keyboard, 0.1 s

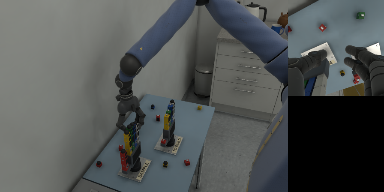R -94 784 913, 6 100 -1, 78 -4 63, 40, tips 0 -32 176, 15 31 178, -15 30 178. Base. Camera 941, -2 55 83, 100 4 0

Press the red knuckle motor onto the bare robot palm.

> a16 f20 s1 q8
